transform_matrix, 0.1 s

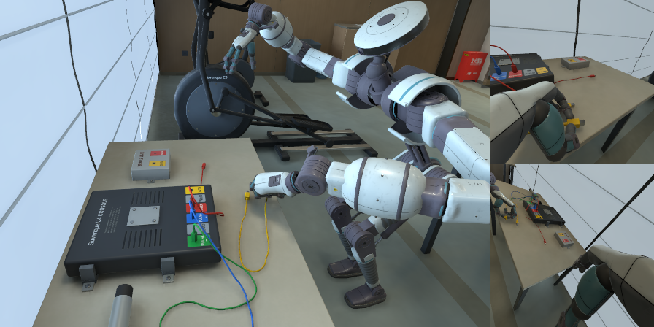R 603 -382 289, 0 0 -100, 87 50 0, 119, tips 21 -14 152, 30 130 154, 6 130 154. L 642 241 23, -18 -54 -82, -95 30 1, 0, tips 23 -42 133, 28 -72 135, 9 -54 84. Base. Camera 947 1106 635, -22 -85 -48, -97 22 5
right matrix: -0.498 0.867 0.002 0.603 0.867 0.498 0.000 -0.382 -0.001 0.001 -1.000 0.289; gripper: 0.119; thumb: 0.021 -0.014 0.152; index: 0.030 0.130 0.154; middle: 0.006 0.130 0.154
left matrix: -0.245 -0.953 -0.179 0.642 -0.782 0.303 -0.545 0.241 0.574 0.007 -0.819 0.023; gripper: 0.000; thumb: 0.023 -0.042 0.133; index: 0.028 -0.072 0.135; middle: 0.009 -0.054 0.084
base: 0.000 0.000 0.000

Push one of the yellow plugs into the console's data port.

right middle: 0.006 0.130 0.155
left matrix: -0.245 -0.953 -0.181 0.642 -0.782 0.304 -0.544 0.241 0.573 0.009 -0.819 0.042; thumb: 0.025 -0.055 0.127; index: 0.029 -0.060 0.129; middle: 0.009 -0.054 0.081
